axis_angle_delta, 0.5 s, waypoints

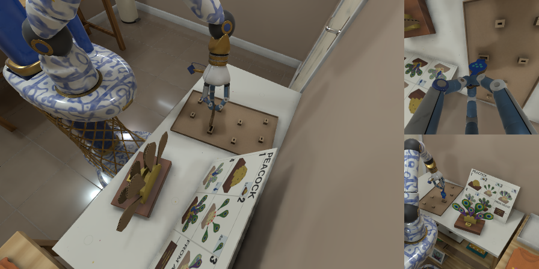R 528 164 157, 16 -33 -93, 43 87 -23, 2, tips 0 -8 144, 6 0 144, -11 7 146. Base. Camera 682 -246 669, -22 47 -85, 87 48 4

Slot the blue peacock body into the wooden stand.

position: -6.0 -5.8 2.3; rotation: 0.98 0.15 0.09 6.2; gripper: 3.8; thumb: 0.0 2.6 -1.9; index: -3.5 -0.9 -3.0; middle: 3.6 -2.6 -3.9
base: 0.0 0.0 0.0
